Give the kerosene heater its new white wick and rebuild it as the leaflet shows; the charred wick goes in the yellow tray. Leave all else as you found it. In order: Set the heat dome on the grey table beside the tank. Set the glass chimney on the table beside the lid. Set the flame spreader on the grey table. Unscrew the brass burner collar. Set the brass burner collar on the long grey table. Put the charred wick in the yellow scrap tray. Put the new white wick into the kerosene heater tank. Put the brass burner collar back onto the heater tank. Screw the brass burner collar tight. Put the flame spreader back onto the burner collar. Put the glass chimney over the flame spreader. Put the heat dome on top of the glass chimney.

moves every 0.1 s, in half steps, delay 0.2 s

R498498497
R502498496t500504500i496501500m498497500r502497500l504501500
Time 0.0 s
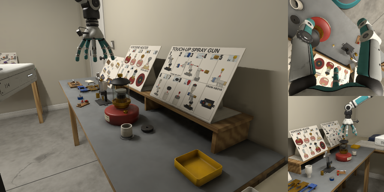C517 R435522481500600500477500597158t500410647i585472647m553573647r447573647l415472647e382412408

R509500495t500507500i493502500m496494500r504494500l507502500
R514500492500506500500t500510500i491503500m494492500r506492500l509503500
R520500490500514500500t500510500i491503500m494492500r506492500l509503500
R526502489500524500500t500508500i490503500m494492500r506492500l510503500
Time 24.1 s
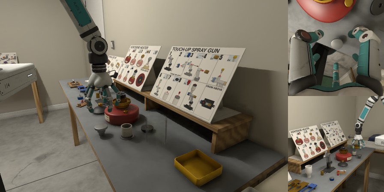C517 R452568435501600500502500400109t500437647i559481647m537550647r463550647l441481647e403420407

R531466575500536500500
R531472575500534500500
R529478574502534499500
R526486566502536499500
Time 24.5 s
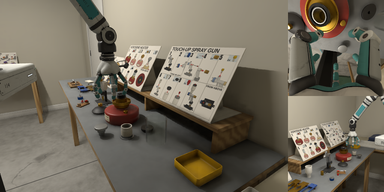C517 R459559451500600499474499403110t500437647i560481647m537551647r463551647l440481647e402420412

R523494556500536500500
R518506541500530500500
R511514526502522499500
R505516511
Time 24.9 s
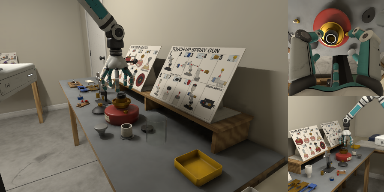C517 R465556466500600499449499414110t500437647i560480647m537551647r463551647l440481647e406425418

R501516502
R499510498
R499504498
hold
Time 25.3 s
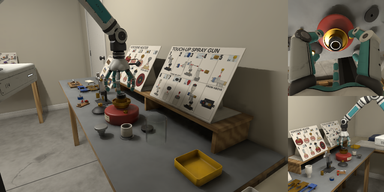C517 R467560470500600500441500419110t500437647i560480647m537551647r463551647l440481647e409428422

R498500497500502500500
hold
hold
R499510498
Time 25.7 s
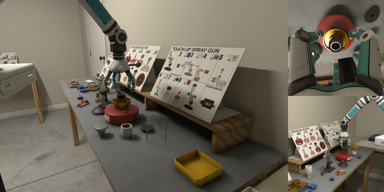C517 R467560470500600500440500420110t500437647i560480647m537551647r463551647l440481647e409429422

R499522498
R499534498
R499542498t500502500i499501500m499499500r501499500l502500500
R498546497t500505500i495502500m497496500r503496500l505501500
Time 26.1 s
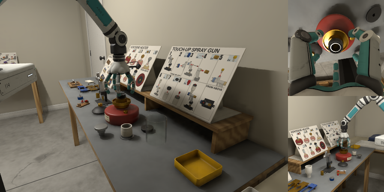C517 R467564470500600499440500420110t500437647i560480647m537551647r463551647l440481647e411431424

R498542497t500508500i492503500m495493500r505493500l508502500
R499532498t500510500i490503500m494492500r506491500l510503500
R499522498t500503500i495501500m497496500r503496500l505502500
R498510497t500510499i486504498m491488498r509488498l514505498
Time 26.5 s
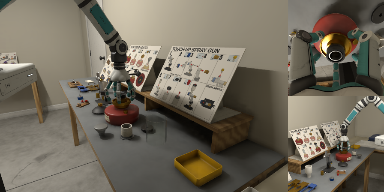C517 R467574470500600499440499420098t500443647i554483647m534546647r466546647l446482647e415436427

Rt500518496i475508494m484478494r516479494l526508494
Rt500523494i469511491m481474491r519474491l531510491
hold
hold
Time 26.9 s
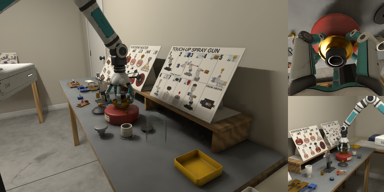C517 R467576470500600500440500420091t500447646i551483646m531543646r469543646l449483646e415436427

R498500497500484500500t500521495i471511492
R498500497500464500500r518476492
R498500497500434500500
R498500497500410500500i471509492m484474492r520477492l529511492
R498500497500398500500
